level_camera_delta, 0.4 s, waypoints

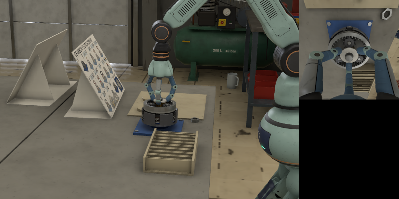R 44 534 1758, 0 100 0, 79 1 -62, 44, tips 0 -29 146, 26 15 146, -26 15 146. Base. Camera 644, 0 29 96, 100 -1 0

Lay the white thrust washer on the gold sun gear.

R500505500500500500505t500497500i503502500m497502500 B500500500
